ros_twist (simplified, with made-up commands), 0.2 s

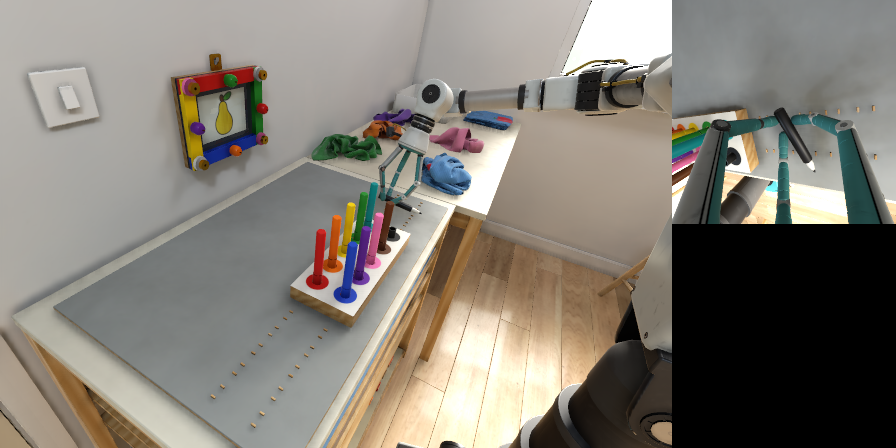R 493 -446 57, 13 37 -92, -63 -68 -36, 21, tips 0 -16 199, 16 10 199, -14 7 198. Base. Camera 234 390 529, 37 -75 -56, -86 -50 9

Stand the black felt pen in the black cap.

twist: {linear: {x: -0.008, y: 0.034, z: 0.047}, angular: {x: 0.52, y: -0.30, z: 0.37}}
gripper: {position: 0.006}
thumb: {thumb_x: 0.000, thumb_y: 0.000, thumb_z: 0.000}
index: {index_x: 0.000, index_y: 0.000, index_z: 0.000}
middle: {middle_x: 0.000, middle_y: 0.000, middle_z: 0.000}
cmd_vel: {linear: {x: 0.000, y: 0.000}, angular: {z: 0.00}}
